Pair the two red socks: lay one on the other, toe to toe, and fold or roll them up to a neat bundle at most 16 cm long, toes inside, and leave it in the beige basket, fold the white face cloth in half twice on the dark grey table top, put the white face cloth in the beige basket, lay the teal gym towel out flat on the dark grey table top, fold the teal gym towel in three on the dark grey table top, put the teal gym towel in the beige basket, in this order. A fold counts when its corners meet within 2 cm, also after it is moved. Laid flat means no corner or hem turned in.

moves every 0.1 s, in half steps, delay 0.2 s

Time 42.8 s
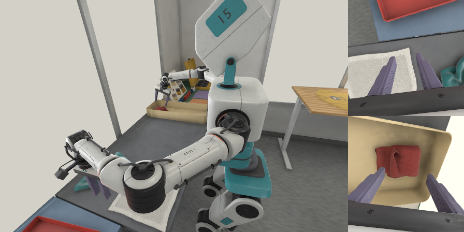C528 R465639583475593527411467532092e553569545 L423639356500600500406500535044e484570311

R506480493
R502494499
hold
hold
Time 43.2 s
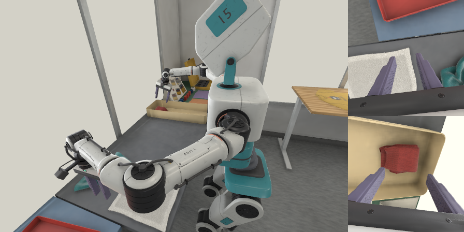C528 R467632581475593526411467532092e557564546 L423639356500600500406500535044e484570311

hold
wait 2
R497502471497500499497
R493502438495500498493
R488502408492500497500
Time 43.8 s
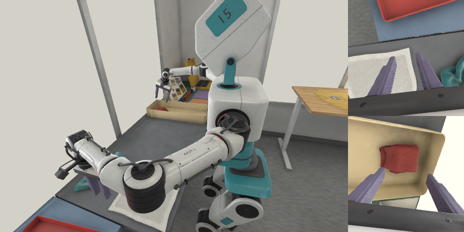C528 R467632581475593526411467532092e557564546 L423639356500600500406500535044e484570311

R487504389490500495496
R486506381490498495500
R485506379488498496496e479488489
R484506377488498496500e471486486
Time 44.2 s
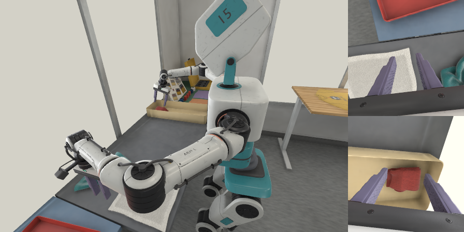C528 R465633560477595520410472533081e555564545 L423639356500600500406500535044e484570311

R485504379488500496496e466490483
R487506378488500496500e462492480
R485506379488498496496
R485506379488498496500
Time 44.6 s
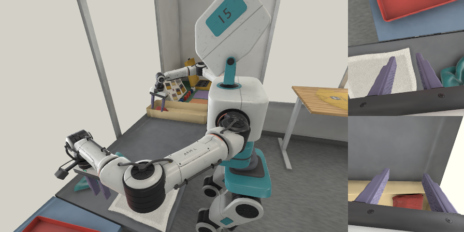C528 R461634533480597512409477535073e549561542 L423639356500600500406500535044e484570311

R487506378488498496496
R485506379488498496500
R485506379488498496495
R485506379489500498500
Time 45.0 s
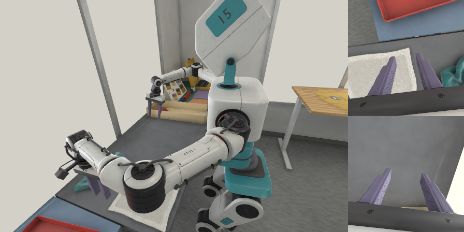C528 R458635506483598504408482536065e539560536 L423639356500600500406500535044e484570311

R485504379489500498496e449496453
R485504379488498496500
R485504379488498496496
R486506381488498496500
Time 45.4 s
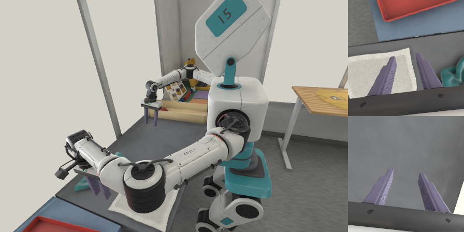C528 R455636476486599494408489536056e525560524 L423639356500600500406500535044e484571311

R485506379489498498496
R485506379489500498500
R485504379489500498496
R486506381489498498500
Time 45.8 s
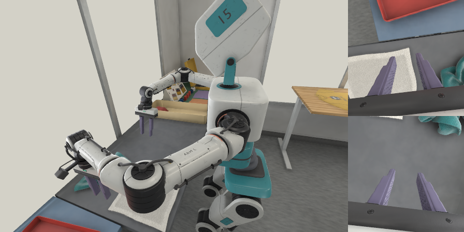C528 R452638453488598487407494536048e516562514 L423639356500600500406500535044e484571311

R486506387489498498500
R489504412490500497500
R493502438493500498500e488502458
R496500467
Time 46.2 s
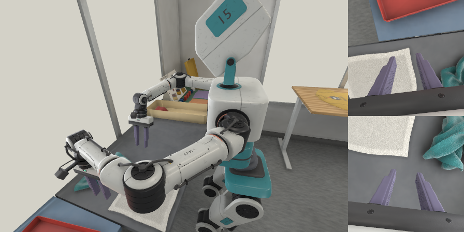C528 R449639428491597479407499536044e508566497 L423639356500600500406500535044e484571311

R498500490499500503497
hold
hold
hold
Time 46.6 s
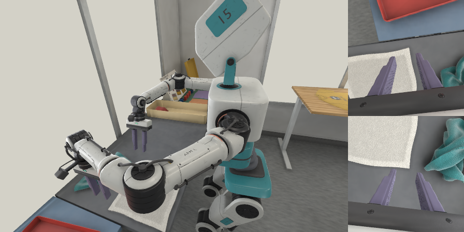C528 R448639422491597477407500536044e506566491 L423639356500600500406500535044e484571311

hold
hold
hold
R496524495499500498500 L501526504499500498500
R492550486498498494500 L504552509499500496500
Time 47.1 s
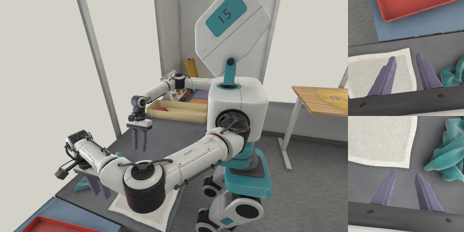C528 R448639422491597477407500536041e506566491 L423639356500600500406500535044e484571311

R492570480498498494500 L505572513498500494500
R491574478498500494500 L507576512498500494500
R492574480499500496500 L507576512499500496500
R492570484499500496487 L506572510499500496484
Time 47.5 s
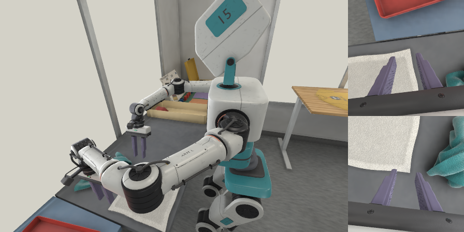C528 R447651419495597476406503535041e505573487 L424651358503600499406504535044e482574313

R494556490 L503558507
R499540496500500500473 L501540502500500500470
R506520498500500500500 L506520500499500498500e501502502
R511504496499500496462 L511504496499500496490e500494500
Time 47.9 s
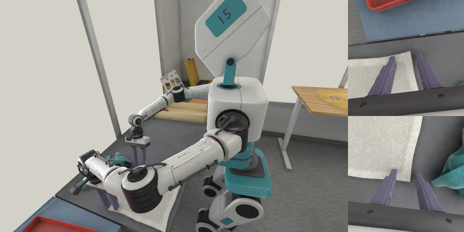C528 R445664416497597475407507535041e504582479 L425665359506600498407506535034e480580317

R513504495498500494500 L515506494498500494493
R513504495498498494500 L516504492498500494493
R515502494498498494500 L516504492498500494500
R515502494 L514504492498500494500
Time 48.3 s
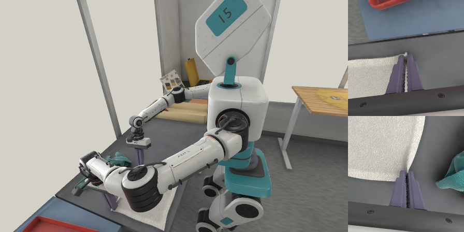C528 R447665415500596474407509535004e504584479 L427666359508600497407509535005e480580317

R511502496499500496500 L511504496
hold
hold
hold
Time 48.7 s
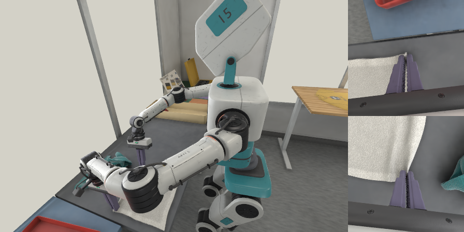C528 R450665414502596472407512534003e504584480 L430666358511599496407511535005e480580317

hold
R515484494502500499500 L515484494
R531464490504500500500 L532462488501500502500
R545446484509500501500 L545442484
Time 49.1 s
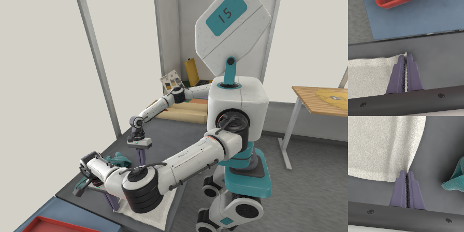C528 R450665414502596473407512534003e505584479 L430666358511599496407512535005e480580317

R558440479511500500500 L558438479501500504500
R569448478511500500500 L570446475502500506500
R574460475511500500500 L579458471501500504500
R581474471513500499500 L583472472503500503500
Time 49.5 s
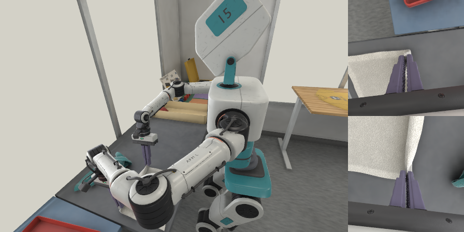C528 R461654410501598479407508535003e504575483 L441654354508600497407508535005e487576306

R583488470511500500500 L585488469503500503500
R582506472509498501500 L586506468501500504500
R578518474506498500500 L583518470501500504500
R562520478504500500500 L566520476
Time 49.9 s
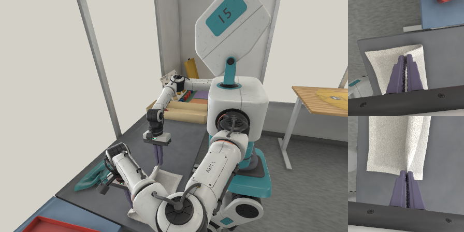C528 R478649404500599487407505536003e504567482 L459649348503600499406504535005e503575293

R544516485504500500500 L547516484502500499500
R523510493502500499500 L525510492500500500500
hold
R500500500
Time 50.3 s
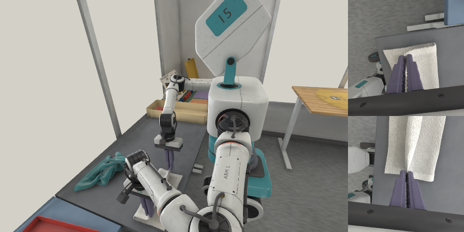C528 R491653400500600491407503535003e504565477 L472653343501600500406501535005e517575285

hold
hold
hold
R513514499501500497500 L514512497501500497500
R525528497500500496500 L528526494500500496500
